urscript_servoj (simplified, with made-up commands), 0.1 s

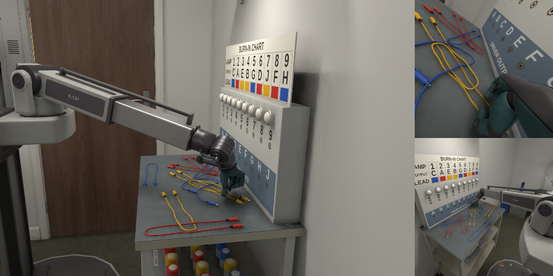R joints 34 75 270 38 -75 -96, 708 -315 10, 1 -1 -100, 63 78 -1, 9, tips 17 29 104, 18 68 105, 6 36 87, -9 31 78, -18 32 70. Torso joints 700. Base. Camera 357 -1294 469, 26 94 -23, 97 -26 2
servoj([0.5984, 1.3162, 0.270, 0.6622, -1.3108, -1.6714])
rq_move(232)
set_thumb([0.017, 0.029, 0.104])
set_index([0.018, 0.068, 0.105])
set_middle([0.006, 0.036, 0.087])
set_ring([-0.009, 0.031, 0.078])
set_little([-0.018, 0.032, 0.070])
set_torso([0.700])
set_base([0.000, 0.000, 0.0000])

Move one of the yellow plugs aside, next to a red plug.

servoj([0.6027, 1.3427, 0.263, 0.6595, -1.3132, -1.6306])
set_ring([-0.009, 0.031, 0.077])
set_little([-0.018, 0.033, 0.071])
